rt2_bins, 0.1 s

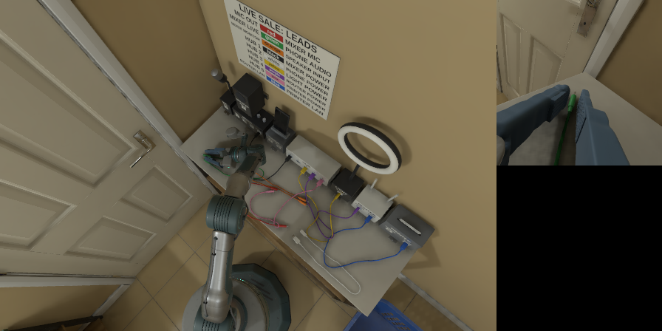R 598 377 877, -21 93 -31, 96 25 11, 17. Base. Camera 273 -177 2046, 27 28 -92, 45 -88 -14

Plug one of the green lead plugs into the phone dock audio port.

0 127 131 127 128 128 128 205 128 128 128
